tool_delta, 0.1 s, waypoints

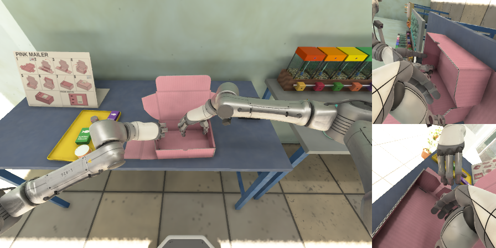R 36 547 436, 0 100 4, -100 -1 2, 75, tips 11 5 134, 25 96 135, 6 96 135, -11 97 132. L -134 528 427, 0 71 70, -100 2 -2, 29, tips 15 -28 134, 25 -73 135, 6 -73 135, -12 -74 131. Base. Head 0 48. Camera 630, 0 74 67, 100 0 0

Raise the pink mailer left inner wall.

R502510540499496498501t500501500i500500500m500499500r500500500 L500515500503519498519t498511500i500489500m500489500r501489500 B500501500 E501500
